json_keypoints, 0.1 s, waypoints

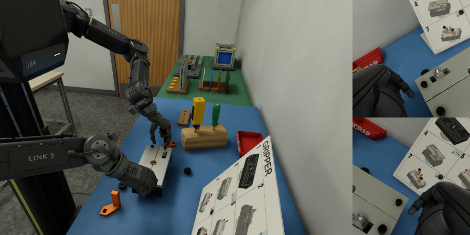R 508 -207 91, 0 25 -97, 100 1 0, 23, tips 13 15 105, 13 64 106, 5 36 63, -8 34 55, -18 33 50. L 507 3 91, 0 -26 -97, -100 0 0, 22, tips 12 -15 104, 13 -64 105, 5 -37 62, -9 -34 55, -18 -33 50. Base. Camera 653 -596 570, -13 85 -51, 99 16 3
{"right": {"points": [507.8, -237.3, 207.3, 486.1, -207.0, 91.2, 528.9, -206.6, 91.2], "thumb": [12.7, 14.7, 104.5], "index": [12.9, 63.8, 105.5], "middle": [5.0, 36.4, 62.7], "ring": [-8.3, 33.9, 55.2], "little": [-18.2, 33.2, 50.2]}, "left": {"points": [506.6, 33.3, 207.0, 485.3, 2.6, 91.0, 527.7, 2.8, 90.9], "thumb": [12.3, -15.0, 104.2], "index": [12.6, -63.5, 105.0], "middle": [5.3, -36.6, 62.2], "ring": [-8.5, -33.8, 55.3], "little": [-17.9, -33.1, 50.2]}, "base": [0.0, 0.0, 0.000]}

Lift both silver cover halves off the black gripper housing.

{"right": {"points": [506.9, -224.5, 201.3, 485.6, -193.6, 85.3, 528.9, -193.4, 85.5], "thumb": [12.6, 14.8, 104.5], "index": [12.8, 63.8, 105.5], "middle": [5.0, 36.4, 63.0], "ring": [-8.3, 33.9, 55.1], "little": [-17.4, 32.7, 49.8]}, "left": {"points": [506.0, 20.4, 201.2, 485.0, -10.3, 85.2, 527.4, -10.2, 85.2], "thumb": [12.6, -14.9, 104.7], "index": [12.5, -64.1, 105.2], "middle": [5.3, -36.7, 62.6], "ring": [-8.7, -33.1, 55.3], "little": [-17.3, -33.1, 49.5]}, "base": [0.4, -0.8, 0.001]}
